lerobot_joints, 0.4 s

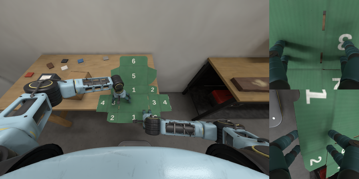R joints 27 38 -85 127 5 -89 86, 302 -81 863, 41 0 -91, 91 0 41, 56, tips 19 -36 131, 19 36 131, -19 36 131, -19 -36 131. L joints 68 29 -99 89 70 -70 -26, 447 102 864, 0 0 -100, 0 100 0, 112, tips 19 67 131, 19 -67 131, -19 -66 131, -19 67 131. Torso joints 806. Base. Head 0 56. Camera 119 -1 1494, 56 0 -83, 0 -100 0
{"right_j1.pos": 26.6, "right_j2.pos": 38.3, "right_j3.pos": -85.2, "right_j4.pos": 126.6, "right_j5.pos": 5.2, "right_j6.pos": -88.6, "right_j7.pos": 85.8, "right_grip.pos": 50, "right_thumb_x.pos": 18.5, "right_thumb_y.pos": -36.5, "right_thumb_z.pos": 130.8, "right_index_x.pos": 18.6, "right_index_y.pos": 35.7, "right_index_z.pos": 131.1, "right_middle_x.pos": -18.6, "right_middle_y.pos": 35.6, "right_middle_z.pos": 131.0, "right_ring_x.pos": -18.6, "right_ring_y.pos": -36.4, "right_ring_z.pos": 131.0, "left_j1.pos": 68.1, "left_j2.pos": 29.3, "left_j3.pos": -99.4, "left_j4.pos": 88.7, "left_j5.pos": 70.3, "left_j6.pos": -70.0, "left_j7.pos": -25.6, "left_grip.pos": 100, "left_thumb_x.pos": 18.6, "left_thumb_y.pos": 66.9, "left_thumb_z.pos": 130.8, "left_index_x.pos": 18.6, "left_index_y.pos": -66.5, "left_index_z.pos": 131.0, "left_middle_x.pos": -18.6, "left_middle_y.pos": -66.2, "left_middle_z.pos": 130.8, "left_ring_x.pos": -18.6, "left_ring_y.pos": 67.4, "left_ring_z.pos": 130.5, "t1.pos": 805.7, "forward.pos": 0.0, "left.pos": 0.0, "turn_left.pos": 0.0, "pan.pos": -0.1, "tilt.pos": 56.1}

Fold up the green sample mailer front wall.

{"right_j1.pos": 34.2, "right_j2.pos": 37.1, "right_j3.pos": -76.2, "right_j4.pos": 127.7, "right_j5.pos": 23.8, "right_j6.pos": -94.1, "right_j7.pos": 79.6, "right_grip.pos": 47, "right_thumb_x.pos": 18.5, "right_thumb_y.pos": -35.4, "right_thumb_z.pos": 130.9, "right_index_x.pos": 18.6, "right_index_y.pos": 30.7, "right_index_z.pos": 131.1, "right_middle_x.pos": -18.6, "right_middle_y.pos": 30.5, "right_middle_z.pos": 131.0, "right_ring_x.pos": -18.6, "right_ring_y.pos": -34.1, "right_ring_z.pos": 131.0, "left_j1.pos": 67.0, "left_j2.pos": 28.4, "left_j3.pos": -100.1, "left_j4.pos": 86.9, "left_j5.pos": 69.7, "left_j6.pos": -69.0, "left_j7.pos": -26.0, "left_grip.pos": 91, "left_thumb_x.pos": 18.4, "left_thumb_y.pos": 64.0, "left_thumb_z.pos": 132.0, "left_index_x.pos": 18.6, "left_index_y.pos": -66.1, "left_index_z.pos": 130.9, "left_middle_x.pos": -18.6, "left_middle_y.pos": -65.7, "left_middle_z.pos": 131.2, "left_ring_x.pos": -18.6, "left_ring_y.pos": 61.5, "left_ring_z.pos": 132.5, "t1.pos": 804.9, "forward.pos": 0.0, "left.pos": 0.0, "turn_left.pos": 0.0, "pan.pos": -0.2, "tilt.pos": 55.9}
